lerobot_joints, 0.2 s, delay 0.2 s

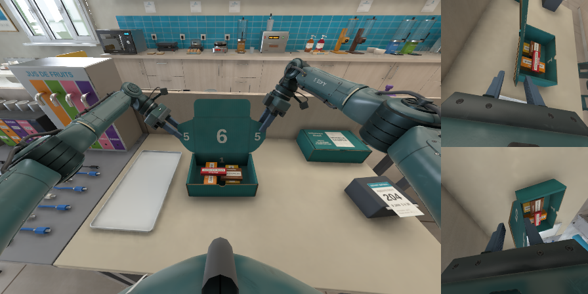R joints 93 21 -87 40 -66 92 -68, 614 -159 185, -11 41 -90, -99 1 12, 41. L joints 76 25 -59 41 109 -92 -74, 612 160 160, -9 -72 -69, -99 1 12, 42. Torso joints 363. Base. Head 0 40. Camera 114 0 500, 77 0 -64, 0 -100 0
{"right_j1.pos": 92.7, "right_j2.pos": 20.9, "right_j3.pos": -87.4, "right_j4.pos": 39.5, "right_j5.pos": -66.0, "right_j6.pos": 92.1, "right_j7.pos": -67.8, "right_grip.pos": 37, "left_j1.pos": 76.4, "left_j2.pos": 25.2, "left_j3.pos": -58.7, "left_j4.pos": 40.6, "left_j5.pos": 108.8, "left_j6.pos": -91.9, "left_j7.pos": -73.7, "left_grip.pos": 38, "t1.pos": 362.6, "forward.pos": 0.0, "left.pos": 0.0, "turn_left.pos": 0.0, "pan.pos": -0.1, "tilt.pos": 40.0}

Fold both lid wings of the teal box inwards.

{"right_j1.pos": 92.5, "right_j2.pos": 21.2, "right_j3.pos": -87.4, "right_j4.pos": 40.2, "right_j5.pos": -66.0, "right_j6.pos": 91.8, "right_j7.pos": -67.5, "right_grip.pos": 8, "left_j1.pos": 76.5, "left_j2.pos": 24.6, "left_j3.pos": -58.7, "left_j4.pos": 39.8, "left_j5.pos": 108.7, "left_j6.pos": -92.2, "left_j7.pos": -74.3, "left_grip.pos": 2, "t1.pos": 362.5, "forward.pos": 0.0, "left.pos": 0.0, "turn_left.pos": 0.0, "pan.pos": -0.1, "tilt.pos": 40.2}
